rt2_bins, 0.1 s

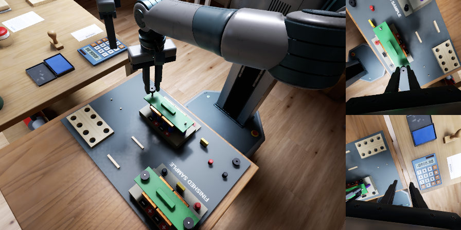R 524 -318 196, 0 0 -100, -42 -91 0, 42. L 524 -98 138, 0 0 -100, 94 -33 0, 23. Camera 825 264 662, -44 -37 -82, -73 68 8

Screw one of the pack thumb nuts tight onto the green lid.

0 128 128 128 128 128 128 171 128 129 126 128 128 128 255
